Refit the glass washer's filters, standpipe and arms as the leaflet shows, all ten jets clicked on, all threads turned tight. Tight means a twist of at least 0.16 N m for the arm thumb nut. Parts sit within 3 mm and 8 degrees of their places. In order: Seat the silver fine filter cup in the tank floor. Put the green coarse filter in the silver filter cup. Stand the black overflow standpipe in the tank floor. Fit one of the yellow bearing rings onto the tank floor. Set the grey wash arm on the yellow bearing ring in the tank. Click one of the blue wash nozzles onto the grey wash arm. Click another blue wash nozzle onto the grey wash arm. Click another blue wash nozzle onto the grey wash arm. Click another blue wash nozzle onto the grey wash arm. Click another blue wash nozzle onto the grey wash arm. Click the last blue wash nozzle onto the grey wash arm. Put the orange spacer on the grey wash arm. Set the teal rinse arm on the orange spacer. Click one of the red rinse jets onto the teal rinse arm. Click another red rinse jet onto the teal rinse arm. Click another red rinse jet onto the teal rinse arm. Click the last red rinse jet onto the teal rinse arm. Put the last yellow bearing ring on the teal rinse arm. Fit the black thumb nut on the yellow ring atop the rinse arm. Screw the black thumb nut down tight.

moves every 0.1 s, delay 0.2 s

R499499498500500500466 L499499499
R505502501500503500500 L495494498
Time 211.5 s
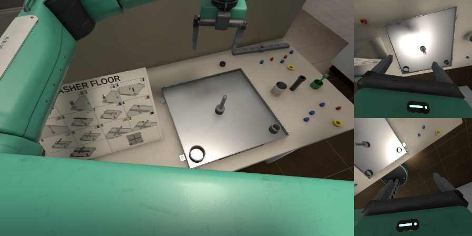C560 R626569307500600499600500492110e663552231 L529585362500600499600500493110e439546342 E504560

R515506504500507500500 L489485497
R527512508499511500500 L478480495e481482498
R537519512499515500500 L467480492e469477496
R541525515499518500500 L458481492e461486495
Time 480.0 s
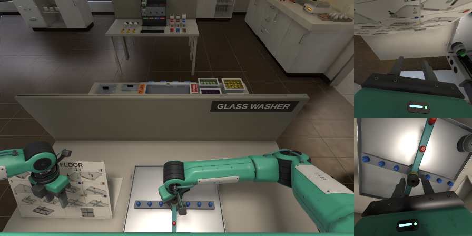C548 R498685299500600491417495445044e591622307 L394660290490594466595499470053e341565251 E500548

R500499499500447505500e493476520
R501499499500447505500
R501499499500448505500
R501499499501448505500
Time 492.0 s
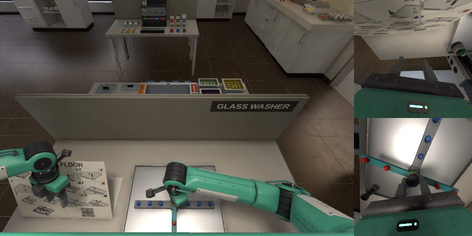C548 R498685299498600493458505591033e591639286 L394660290490594466595499470053e341565252 E500548

hold
hold
R502500499497499499510
hold
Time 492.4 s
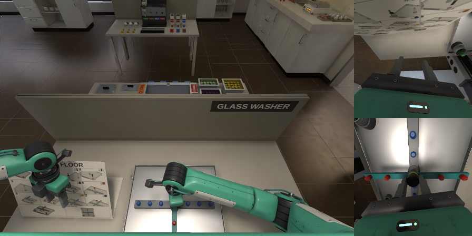C548 R498685299499600493486507599033e588644280 L394660290490594466595499470053e341565252 E500548

R501500499
hold
R500499498500496501500
R500499498500477502500
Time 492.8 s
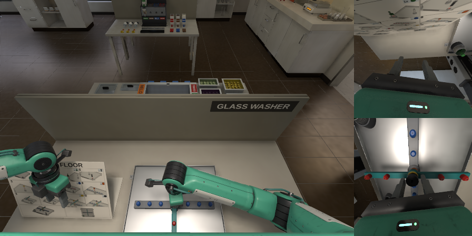C548 R498685299500600491485509598043e588643280 L394660290490594466595499470053e341565251 E500548

R500499498500456504500e507481529
R501499500500447505500
R501499500500446505500
R501499499500446505500
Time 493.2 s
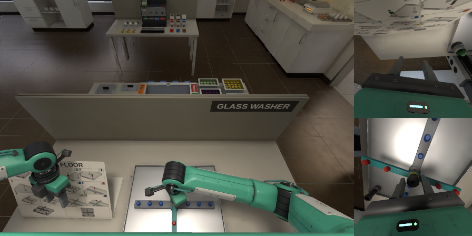C548 R498685299499600491435507576043e590637290 L394660290490594466595499470053e341565252 E500548

R501499498501446505500
R501499498501446505500
R501499499500445505500
R501499500500445505500
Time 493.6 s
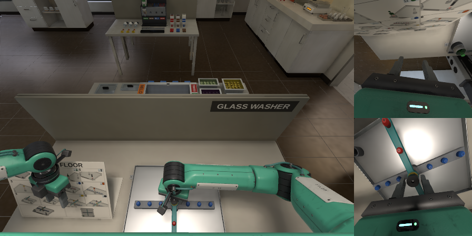C548 R498685299500600491401501513043e591630299 L394660290490594466595499470053e341565251 E500548

R501499499500446505500
R501499499500446505500
R501499499500446505500
R500499499500446505500e494476520
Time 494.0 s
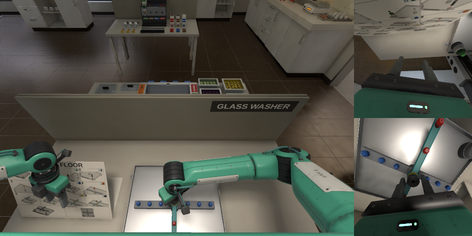C548 R498685299500600491424494435043e591620308 L394660290490594466595499470053e341565251 E500548

R500499498500446506500
R501499499501446505500
R501499499501445505500
R501499499500445505500
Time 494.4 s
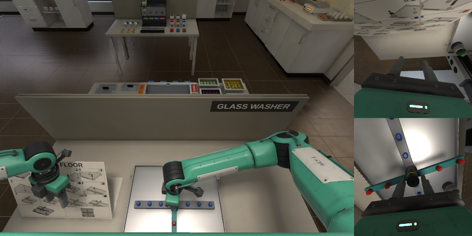C548 R498685299499600491497491400043e588610317 L394660290490594466595499470053e341565251 E500548

R501499499500446505500
R501499499500446505500e488475515
R501499499501446505500
R501499499501446505500
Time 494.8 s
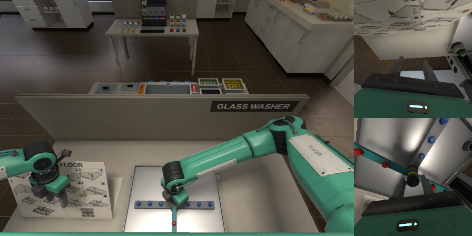C548 R498685299499600491572494431043e585600323 L394660290490594466595499470053e341565251 E500548

R501499499500445505500
R501499499500445505500
R501499499501446505500
R500499499501446505500
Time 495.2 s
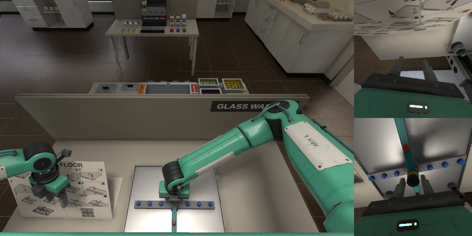C548 R498685299499600491598503518043e578588329 L394660290490594466595499470053e341565251 E500548

R501499499501450504500
R501499499500469502500
R501499499500489501500
R501499499
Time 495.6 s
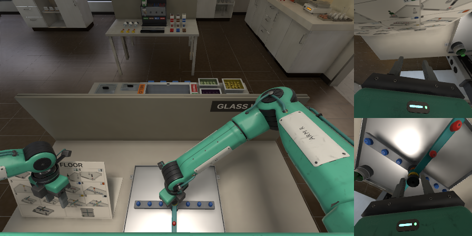C548 R498685299500600491565507576043e572580332 L394660290490594466595499470053e341565251 E500548

R502499499500500500460
R501499499500500500460
R500499499500501500460
R500500499500501500490
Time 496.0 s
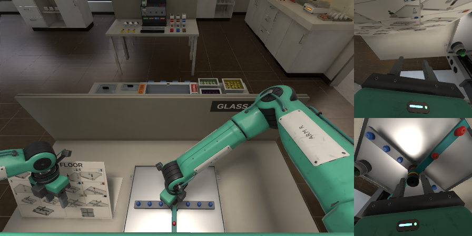C548 R498685299499600491563508577034e572580332 L394659290490594466595499470053e341565251 E500548

R500500499500504500490
R500500499500523498490
R500500499500544496500
R501500499500553496500e513519493
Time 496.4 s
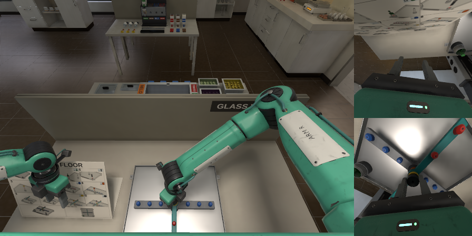C548 R498685299499600491569507572033e572580332 L394660290490594466595499470053e341565251 E500548

R501500499499555496500
R501500499499555495500
R501500499499555494500
R501500499499555494500
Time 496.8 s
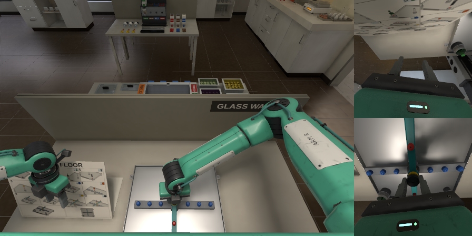C548 R498685299498600491600501491032e580591328 L394659290490594466595499470053e340565251 E500548

R501500499499555494500
R501500499498555494500
R501500499497554493500
R501500499497554494500
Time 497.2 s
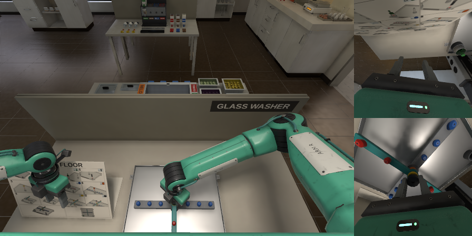C548 R498685299497600493568496426032e584599324 L394659290490594466595499470053e340565251 E500548

R501500499497555494500e505520487
R501500499496555495500
R501500499497555496500
R501500499497555496500
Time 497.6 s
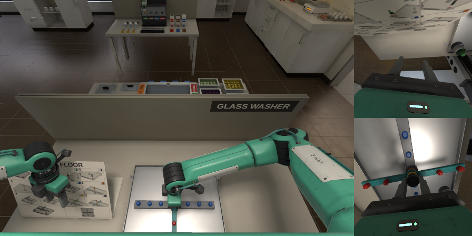C548 R498685299499600493480493402032e589611316 L394660290490594466595499470053e341565251 E500548

R501500499497555496500
R501500499498554495500
R501500499499554495500
R501500499500555495500
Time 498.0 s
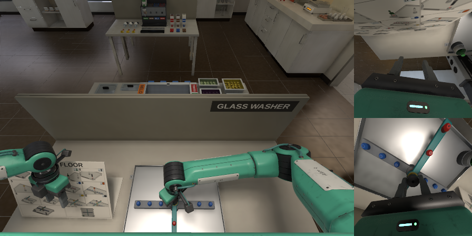C548 R498685299499600491420494441032e591618310 L394660290490594466595499470053e341565251 E500548

R501500499500555495500e500520479
R501501499499554494500
R501501499499554494500
R502501499499554493500
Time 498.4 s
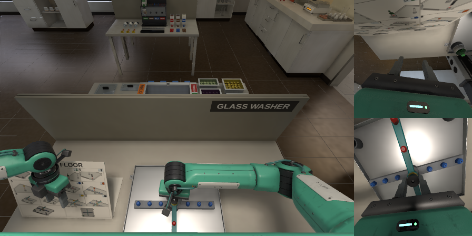C548 R498685299498600491402500520032e592628300 L394660290490594466595499470053e340565251 E500548

R502500499498554493500
R502500499498555493500
R502500499497551494500
R502501499497531495500
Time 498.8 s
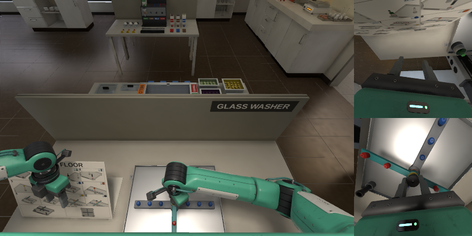C548 R498685299497600493449505586032e591638289 L394660290490594466595499470053e341565252 E500548

R502500499497511497500
hold
hold
R502500499498499499511
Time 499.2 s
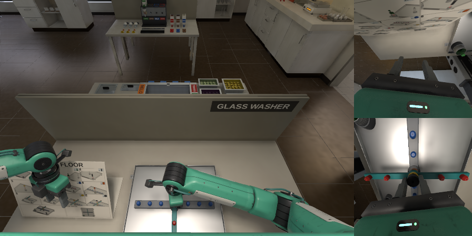C548 R498685299499600493486507599032e588643281 L394660290490594466595499470053e341565252 E500548

hold
hold
R500500499498499500500
R500499498499496501500
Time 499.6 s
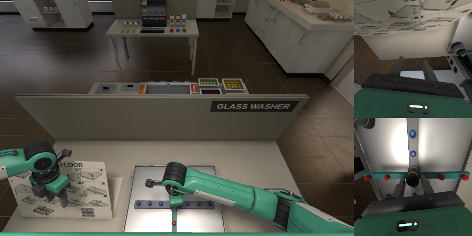C548 R498686299499600492486508599043e588643281 L394660290490594466595499470053e341565252 E500548

R500499498500478502500
R501499498500459503500
R501499500500451504500
R501499500500450505500
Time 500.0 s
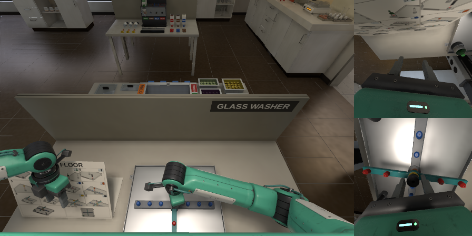C548 R498686299500600491463508593043e589642283 L394660290490594466595499470053e341565252 E500548

R501499499500450505500e505478528
R501499498500449505500
R501499499501449505500
R501499499501450505500
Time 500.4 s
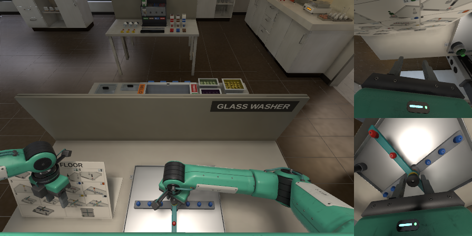C548 R498686299500600491409503541043e591633295 L394660290490594466595499470053e341565251 E500548

R501499499500450505500
R501499499500449505500
R500499499500449504500
R500499499501450504500
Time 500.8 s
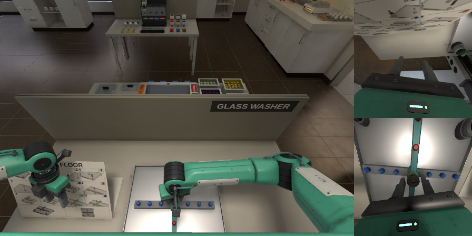C548 R498685299499600491406496465043e592624305 L394660290490594466595499470053e341565251 E500548

R501499499501450505500
R501499499500450505500e495477519
R501499499500449505500
R501499499500449505500
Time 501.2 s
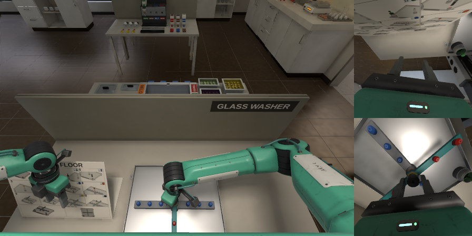C548 R498686299499600491458492410043e590615313 L394660290490594466595499470053e341565251 E500548

R501499499500450505500
R500499499500450504500
R500499498501449504500
R501499499501449505500
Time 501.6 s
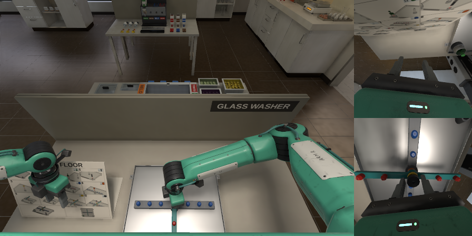C548 R498685299500600491543492410043e586603322 L394659290490594466595499470053e341565251 E500548

R501499499500450505500e489478512
R501499499500450505500
R501499499501449505500
R501499499501449504500
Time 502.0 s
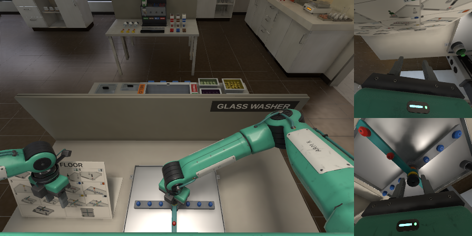C548 R498685299499600491590497457043e582596326 L394660290490594466595499470053e341565251 E500548

R501499499500450504500
R501499499500450504500
R501499499501449505500e484478508
R501499499501453505500
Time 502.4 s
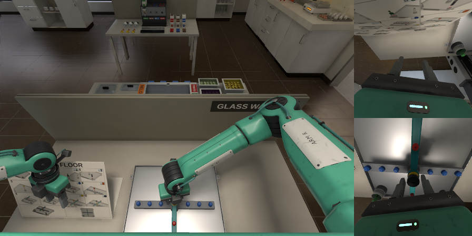C548 R498685299499600491595504532043e577587330 L394660290490594466595499470053e341565251 E500548

R501499499500471502500
hold
R501500499500499500500
R502500499500500500460
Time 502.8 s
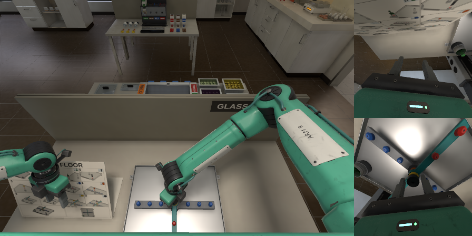C548 R498685299500600491563508577043e571579332 L394660290490594466595499470053e341565251 E500548

R502499499500500500460
R501499499500500500461
hold
R501499499500504500500
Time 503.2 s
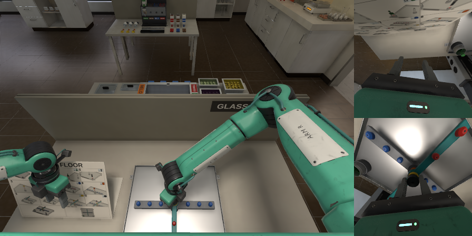C548 R498686299500600490563508577033e571579332 L394660290490594466595499470053e341565251 E500548

R501499499500524498500
R501499499500544496500
R501499499500552495500
R501499499500554495500
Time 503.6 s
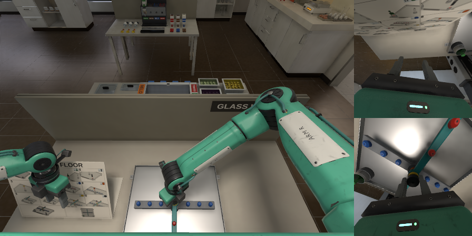C548 R498686299499600490580506559033e573581332 L394660290490594466595499470053e341565251 E500548

R501500499500555495500
R501500499499555495500
R501500499499554494500
R501500499499554494500
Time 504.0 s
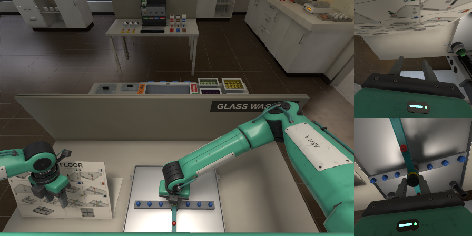C548 R498685299498600491596499471033e582594327 L394660290490594466595499470053e340565251 E500548

R501500499498555494500e507520489
R501500499498555494500
R501500499497555493500
R501500499497554494500
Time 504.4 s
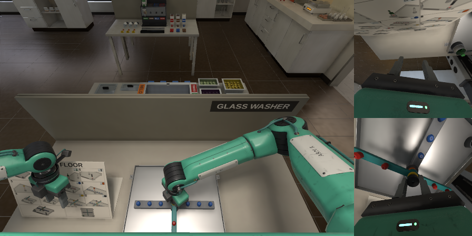C548 R498686299497600492552495415033e585601323 L394660290490594466595499470053e340565251 E500548

R501500499497554495500
R501500499497555495500
R501500499497555496500
R500500499498554496500
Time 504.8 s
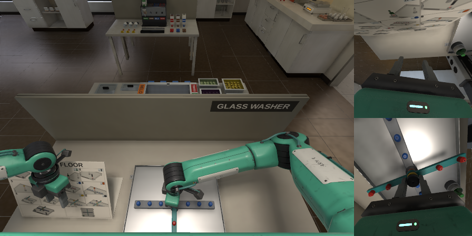C548 R498686299499600493471493405033e589611316 L394660290490594466595499470053e341565251 E500548

R501500499498554496500e503520483
R501500499499555496500
R501500500500555495500
R501500500500554494500
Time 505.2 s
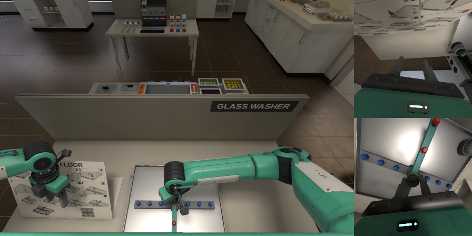C548 R498685299499600490410495458033e591620308 L394659290490594466595499470053e341565251 E500548

R501501500499554494500
R501501500499555494500
R502501500499555494500
R502501499499554493500
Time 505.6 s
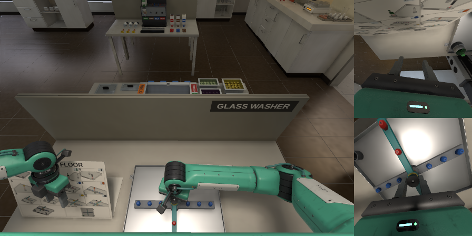C548 R498685299498600491408501539033e592630298 L394659290490594466595499470053e341565252 E500548

R502501499498554493500
R502501499497551494500
R502500499497532496500e491509487
hold
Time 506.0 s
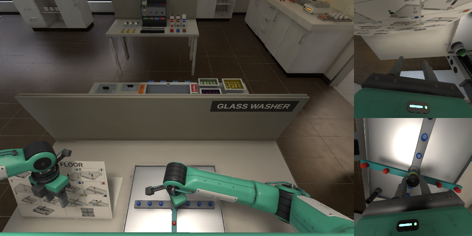C548 R498685299498600493467506594033e590640286 L394659290490594466595499470053e341565252 E500548

hold
hold
R502500499498499499510
hold
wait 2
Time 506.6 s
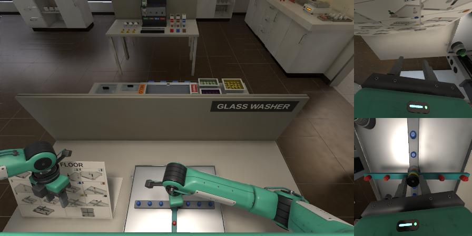C548 R498686299499600493485507599033e589643282 L394660290490594466595499470053e341565252 E500548

hold
hold
R500499498499498500500
R500499498499488501500
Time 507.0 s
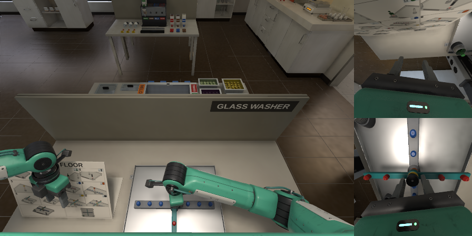C548 R498686299499600492485508598043e589642282 L394660290490594466595499470053e341565252 E500548

R500499499500478502500
R501500499500473503500
R501500499500474503500
R501499499500484501500
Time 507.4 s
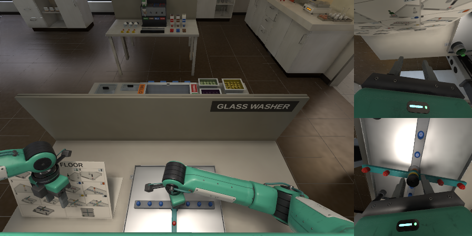C548 R498686299499600491463508592043e589641285 L394660290490594466595499470053e341565252 E500548

hold
hold
R500499499500500501460
R501499499500500501460
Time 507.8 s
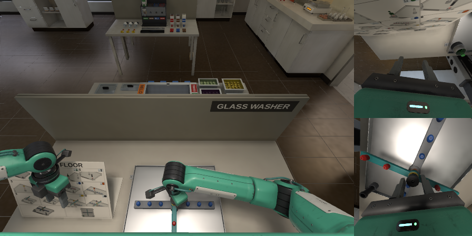C548 R498686299500600491445508583043e590638288 L394660290490594466595499470053e341565251 E500548

R501500499500500500466
hold
R501500499500504500500
R501500499500523498500
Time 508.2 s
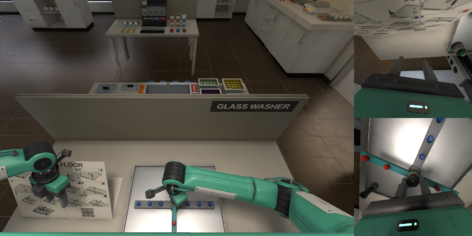C548 R498686299499600491445508583033e590638289 L394660290490594466595499470053e341565252 E500548

R501500499500540496500
R501500499499530497500
R501500499499511498500
hold
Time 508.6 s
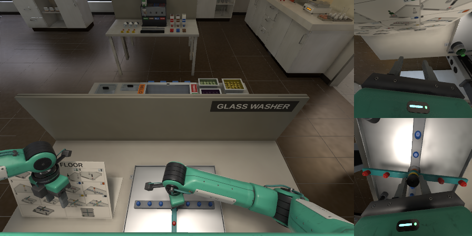C548 R498686299499600492480508598033e589642283 L394660290490594466595499470053e341565252 E500548

hold
R501500499498500500518
hold
hold
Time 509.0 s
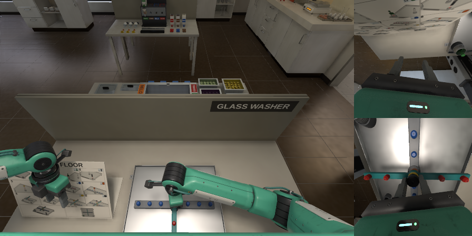C548 R498686299499600492484508598043e588643282 L394660290490594466595499470053e341565252 E500548

hold
hold
hold
R501499499503500500492
R501499499506500500500
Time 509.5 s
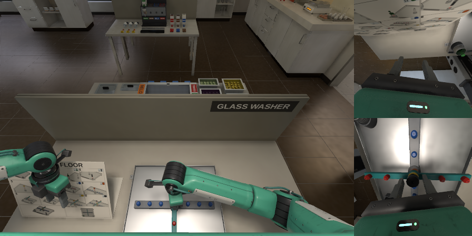C548 R498686299499600490484509598051e588643282 L394660290490594466595499470053e341565251 E500548

R501499499506500499500
R500498499505500499500
R500498499503500500500
hold
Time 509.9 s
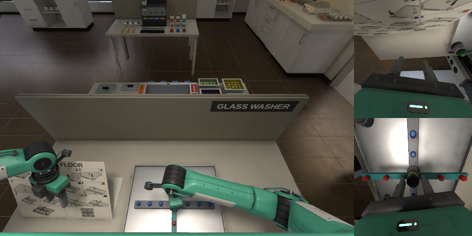C548 R498686299500600497484503599043e588643281 L394660290490594466595499470053e341565251 E500548

hold
hold
R501500499500478500500
R501500499500457500500
R501499500500450500500e506477533
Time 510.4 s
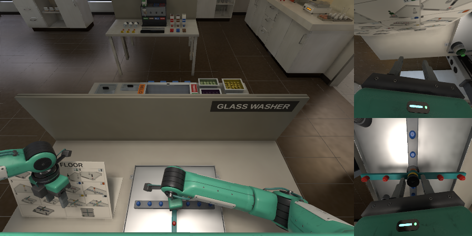C548 R498686299500600499484501599043e588643281 L394660290490594466595499470053e341565251 E500548

R501499499500449500500
R501499499500449500500
R501499499500449500500
R501499499500449501500
